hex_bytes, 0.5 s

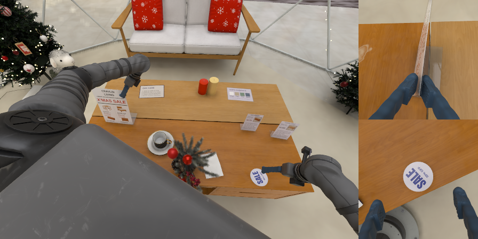R 460 712 172, 7 98 19, 94 0 -33, 110. L -341 659 626, -59 80 -11, 12 21 97, 3. Camera 1414, 0 83 56, 100 0 0

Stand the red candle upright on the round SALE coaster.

8008008008008008001D387B78573A800800800FFF
